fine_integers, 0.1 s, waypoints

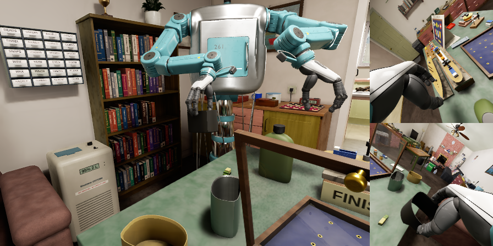R 465 -121 209, 20 5 -98, 77 -63 12, 67, tips 15 6 124, 21 89 126, 4 88 125. L 544 229 238, 0 -1 -100, -51 -86 1, 45, tips 15 -17 125, 22 -77 125, 4 -77 125. Base. Camera 1166 -112 350, -96 -10 -25, -10 99 -3
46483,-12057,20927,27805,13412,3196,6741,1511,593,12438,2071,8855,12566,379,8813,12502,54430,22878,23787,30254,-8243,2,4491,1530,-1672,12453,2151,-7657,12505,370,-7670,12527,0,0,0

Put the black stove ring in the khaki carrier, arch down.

46569,-13472,22031,27834,13156,3433,5156,1511,2151,12339,2068,8102,12568,436,7966,12402,54407,22858,23752,30331,-8187,-110,4520,1601,-1657,12451,2145,-7690,12597,377,-7562,12523,20,36,-7
